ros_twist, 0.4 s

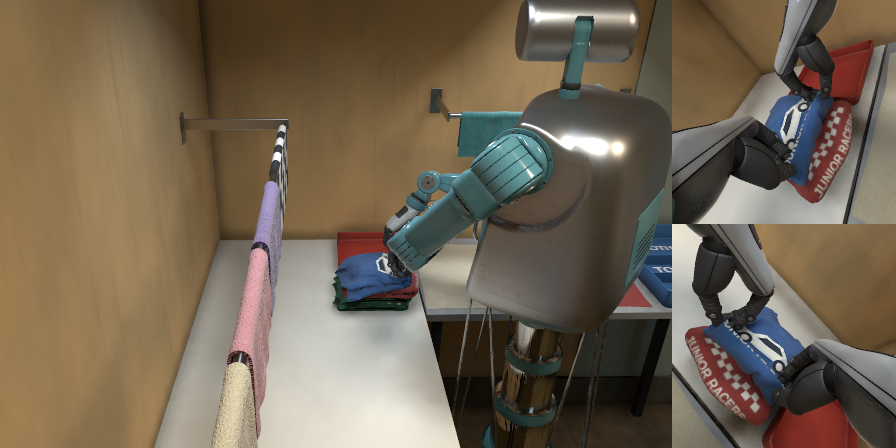R 489 -173 112, -8 -6 -99, 64 76 -10, 1, tips 16 42 123, 20 59 125, 4 58 124. L 406 -71 112, -7 -5 -100, -98 -17 8, 0, tips 16 -44 123, 22 -58 126, 4 -54 123. Base. Camera -351 1177 986, 56 -70 -45, -78 -63 0

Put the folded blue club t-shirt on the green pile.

right_twist: {linear: {x: -0.001, y: -0.004, z: 0.000}, angular: {x: -0.06, y: 0.04, z: -0.02}}
right_gripper: {position: 0.000}
right_thumb: {thumb_x: 0.000, thumb_y: 0.000, thumb_z: 0.000}
right_index: {index_x: 0.000, index_y: 0.000, index_z: 0.000}
right_middle: {middle_x: 0.000, middle_y: 0.000, middle_z: 0.000}
left_twist: {linear: {x: -0.002, y: -0.001, z: 0.000}, angular: {x: 0.00, y: 0.00, z: 0.00}}
left_gripper: {position: 0.000}
left_thumb: {thumb_x: 0.000, thumb_y: 0.009, thumb_z: 0.005}
left_index: {index_x: 0.001, index_y: -0.003, index_z: 0.004}
left_middle: {middle_x: 0.000, middle_y: 0.000, middle_z: 0.000}
cmd_vel: {linear: {x: 0.000, y: 0.000}, angular: {z: 0.000}}
